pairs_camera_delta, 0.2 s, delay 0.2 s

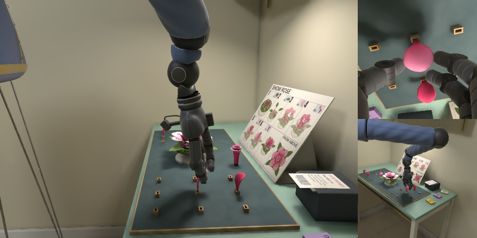R 67 136 653, 22 94 26, 21 -31 93, 35, tips 0 -30 176, 15 32 178, -15 24 176. Base. Camera 1174, -2 -97 -23

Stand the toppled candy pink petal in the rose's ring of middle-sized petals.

position x=-1 y=-69 z=-14 rotation rx=-0.1 ry=-0.5 rz=+1.4 grip=-14 thumb thumb_x=+0 thumb_y=+6 thumb_z=-2 index index_x=+0 index_y=-9 index_z=-2 middle middle_x=+0 middle_y=+0 middle_z=+0 | base forward=+0 left=+0 turn_left=+0.0
